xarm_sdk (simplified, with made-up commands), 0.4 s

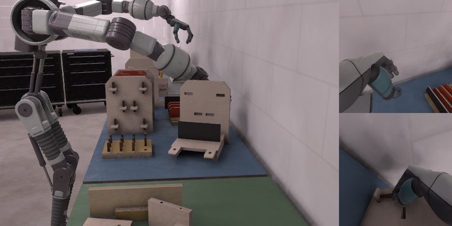R 896 -472 118, -14 -66 -74, 91 -38 16, 0, tips 19 49 153, 25 67 156, 9 54 86. L 809 358 416, 0 -47 -88, -100 2 -1, 42, tips 21 -27 153, 34 -89 154, 9 -89 154. Base. Camera 554 -2007 565, 6 96 -26, 100 -7 -1
right.set_servo_cartesian([896.1, -472.0, 117.7, 167.8, 40.6, 59.6])
right.set_gripper_position(0)
right.move_thumb(18.9, 49.4, 152.8)
right.move_index(24.8, 66.7, 155.7)
right.move_middle(8.7, 54.5, 86.2)
left.set_servo_cartesian([809.0, 357.7, 416.0, -179.5, -28.2, -91.6])
left.set_gripper_position(299)
left.move_thumb(20.9, -26.6, 153.3)
left.move_index(33.8, -89.0, 154.4)
left.move_middle(9.5, -88.8, 154.1)
base.move(0.0, 0.0, 0.0)

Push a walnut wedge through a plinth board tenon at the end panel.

right.set_servo_cartesian([893.4, -476.0, 89.2, 168.5, 40.7, 60.0])
right.move_thumb(21.8, 57.3, 151.5)
right.move_index(25.8, 56.1, 152.0)
right.move_middle(8.7, 54.5, 85.7)
left.set_servo_cartesian([808.3, 359.2, 406.9, -180.0, -28.2, -91.4])
left.set_gripper_position(301)
left.move_thumb(21.1, -26.6, 153.3)
left.move_middle(9.7, -88.6, 154.8)
base.move(0.0, -0.1, 0.0)
